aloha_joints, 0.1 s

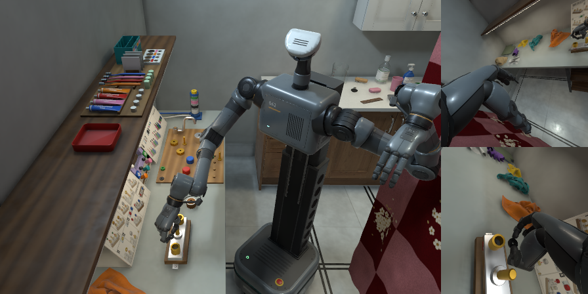R joints 32 23 -37 82 16 -63 36, 668 -118 111, 0 0 -100, 99 12 0, 8, tips 17 30 108, 25 63 109, 6 45 65, -13 42 58. L joints -24 67 89 135 107 -114 23, 266 441 545, 0 0 -100, -100 0 0, 96, tips 17 13 122, 29 -106 123, 6 -107 125, -18 -107 121. Torso joints 775. Base. Camera 1124 593 1158, -58 -56 -60, -69 72 0
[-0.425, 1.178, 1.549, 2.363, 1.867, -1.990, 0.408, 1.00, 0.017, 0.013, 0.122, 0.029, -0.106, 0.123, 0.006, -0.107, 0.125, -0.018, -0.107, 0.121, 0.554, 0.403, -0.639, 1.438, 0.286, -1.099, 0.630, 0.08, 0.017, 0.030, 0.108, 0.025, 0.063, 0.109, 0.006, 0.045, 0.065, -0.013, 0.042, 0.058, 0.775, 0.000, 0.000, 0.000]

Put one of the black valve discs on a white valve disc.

[-0.425, 1.178, 1.550, 2.363, 1.869, -1.991, 0.410, 1.00, 0.017, 0.013, 0.122, 0.029, -0.106, 0.123, 0.006, -0.107, 0.125, -0.018, -0.107, 0.121, 0.580, 0.368, -0.670, 1.353, 0.317, -1.021, 0.577, 0.00, 0.018, 0.033, 0.106, 0.026, 0.061, 0.108, 0.006, 0.044, 0.065, -0.013, 0.042, 0.058, 0.775, 0.000, 0.000, 0.000]
